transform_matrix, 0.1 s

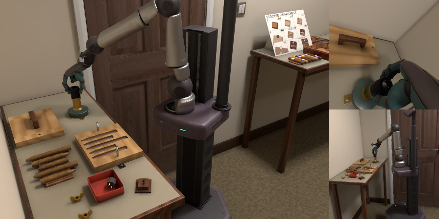R 320 -392 118, 1 1 -100, 47 -88 0, 35, tips 15 22 124, 24 72 125, 6 72 125, -10 43 56, -22 42 51. Base. Camera 1079 676 674, -71 -53 -47, -59 80 -1
matrix: 0.884 0.467 0.010 0.320 0.467 -0.884 0.006 -0.392 0.011 0.000 -1.000 0.118; gripper: 0.035; thumb: 0.015 0.022 0.124; index: 0.024 0.072 0.125; middle: 0.006 0.072 0.125; ring: -0.010 0.043 0.056; little: -0.022 0.042 0.051
base: 0.000 0.000 0.000

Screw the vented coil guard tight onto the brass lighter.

matrix: 0.983 0.185 0.001 0.320 0.185 -0.983 0.004 -0.392 0.002 -0.004 -1.000 0.119; gripper: 0.020; thumb: 0.018 0.043 0.119; index: 0.023 0.061 0.123; middle: 0.006 0.062 0.122; little: -0.021 0.041 0.051
